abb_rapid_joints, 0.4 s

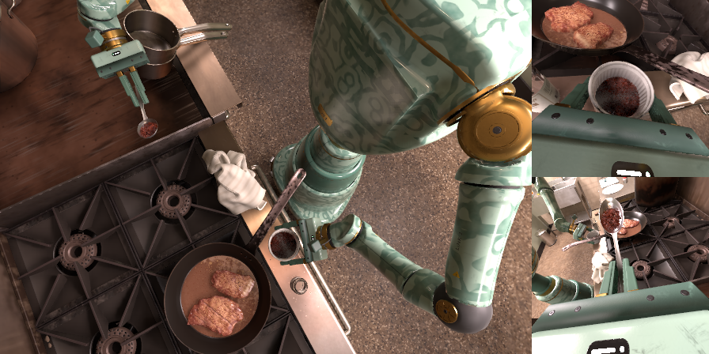R joints 62 50 -63 70 157 -83 -58, 528 -225 1204, 8 88 -46, 100 -9 0, 10. L joints 51 54 -119 107 -29 -58 137, 382 223 956, 79 -29 -54, -34 -94 1, 88. Torso joints 539. Camera 451 241 1907, -13 -22 -97, -87 48 1
T_ROB_R: MoveAbsJ [62.1,49.6,-63.1,69.8,156.8,-83.0,-58.4], vmax, fine, tool0;
T_ROB_R: g_MoveTo 10.5;
T_ROB_L: MoveAbsJ [51.4,53.8,-118.6,107.4,-29.0,-57.9,136.5], vmax, fine, tool0;
T_ROB_L: g_MoveTo 87.5;
Set_torso [538.7];

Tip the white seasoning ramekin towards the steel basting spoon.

T_ROB_R: MoveAbsJ [62.0,49.5,-63.1,69.6,156.9,-83.1,-58.5], vmax, fine, tool0;
T_ROB_R: g_MoveTo 0.0;
T_ROB_L: MoveAbsJ [50.8,50.2,-117.5,102.0,-28.9,-55.9,137.3], vmax, fine, tool0;
T_ROB_L: g_MoveTo 76.0;
